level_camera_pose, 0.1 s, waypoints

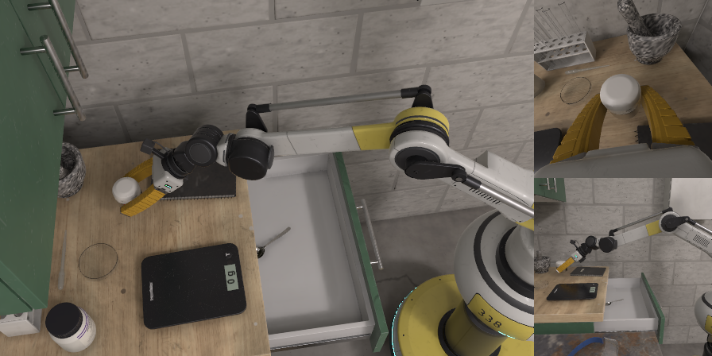R -366 1091 682, -79 60 -11, -13 0 99, 59. Camera 2055, -3 83 56, 100 3 0
R409773421421560489487500599059

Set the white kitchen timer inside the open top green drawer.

R409772421421560489487500599048
